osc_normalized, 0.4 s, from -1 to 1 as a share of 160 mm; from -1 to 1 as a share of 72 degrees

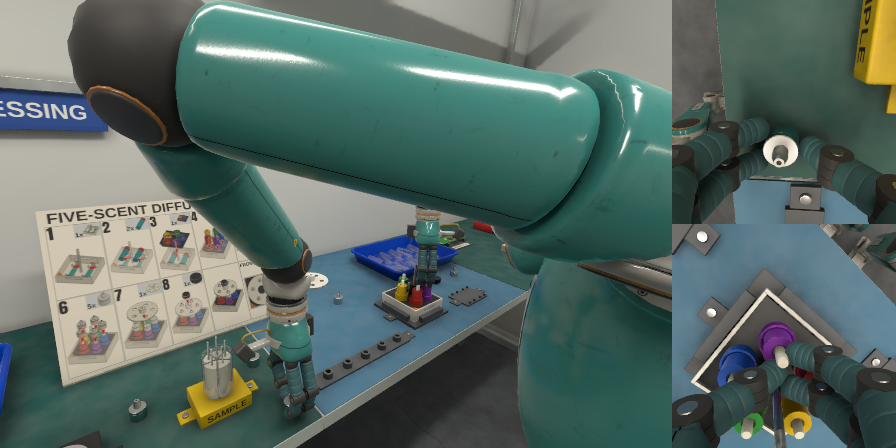R 428 -121 89, -10 2 -99, -68 72 9, 0, tips 0 -7 145, 12 9 147, -12 5 145. L 364 296 20, -6 -1 -100, 100 -5 -6, 19, tips 0 19 145, 12 -18 147, -12 -18 147. Base. Camera 2 522 436, 74 -61 -28, -63 -78 5

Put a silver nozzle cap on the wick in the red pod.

[0.000, 0.000, 0.000, 0.000, 0.000, 0.000, 1.00, 0.000, 0.000, 0.000, 0.000, 0.000, 0.000, 0.000, 0.000, 0.000, 0.000, 0.000, 0.000, 0.000, 0.000, 0.000, 0.99, 0.000, 0.008, 0.005, 0.000, 0.023, 0.002, 0.000, 0.007, 0.005, 0.000, 0.000, 0.000]
